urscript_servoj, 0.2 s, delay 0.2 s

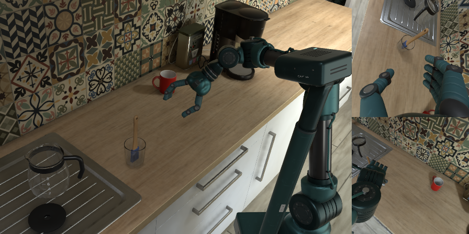R joints -28 13 100 -52 36 10, 365 440 234, -11 66 -74, 50 68 54, 69, tips 0 -48 145, 35 39 146, 12 39 146, -12 39 146, -35 39 146. Camera -798 612 1037, 80 -12 -59, -8 -99 9
servoj([-0.4971, 0.2303, 1.7484, -0.9043, 0.6322, 0.1674])
rq_move(115)
set_thumb([0.000, -0.048, 0.145])
set_index([0.035, 0.039, 0.146])
set_middle([0.012, 0.039, 0.146])
set_ring([-0.012, 0.039, 0.146])
set_little([-0.035, 0.039, 0.146])

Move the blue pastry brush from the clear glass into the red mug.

servoj([-0.4315, 0.3543, 1.8261, -1.1414, 0.3693, 0.4201])
rq_move(128)
set_thumb([0.000, -0.043, 0.145])
set_index([0.035, 0.038, 0.147])
set_middle([0.012, 0.038, 0.147])
set_ring([-0.012, 0.038, 0.147])
set_little([-0.035, 0.038, 0.147])
